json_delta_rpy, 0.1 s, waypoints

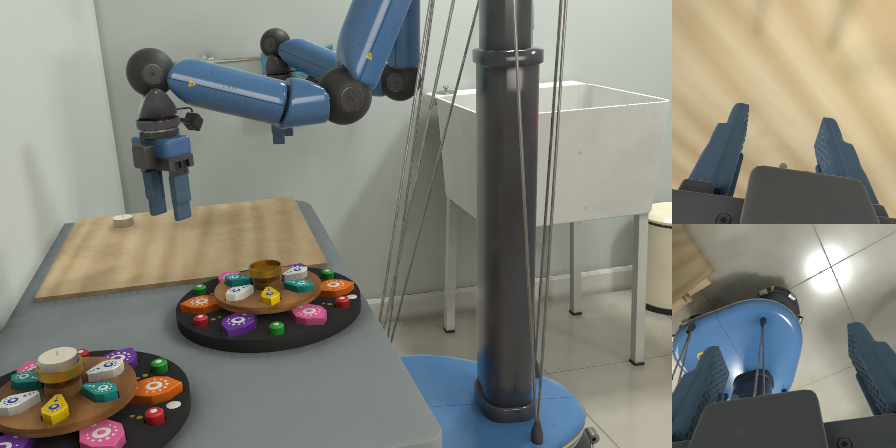R 362 -318 879, 0 0 -100, -17 -99 0, 94. L 525 341 886, -1 0 -100, 76 -66 -1, 53. Base. Camera 268 1516 1207, -1 -95 -30, -100 3 -6

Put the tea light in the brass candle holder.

{"right": {"position": {"x": 0.2, "y": 0.0, "z": -0.1}, "rotation": {"roll": 0.1, "pitch": 0.2, "yaw": 0.5}}, "left": {"position": {"x": 52.7, "y": -74.7, "z": 0.3}, "rotation": {"roll": -0.5, "pitch": -0.4, "yaw": 3.2}}, "base": {"forward": -0.4, "left": 0.6, "turn_left": 0.0}}
